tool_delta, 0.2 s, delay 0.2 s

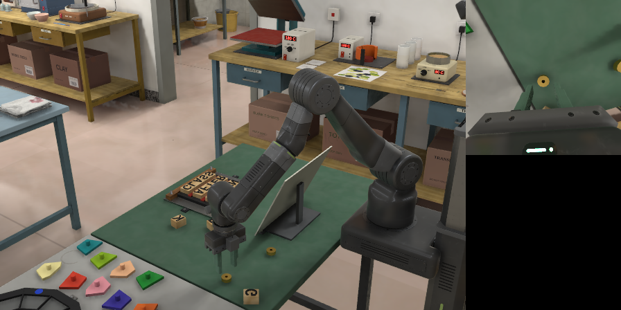R -41 967 1280, 0 100 1, 81 0 59, 42. Base. Camera 1024, -1 43 90, 100 2 0

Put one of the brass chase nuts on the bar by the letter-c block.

R501501503500500500500 B500500500
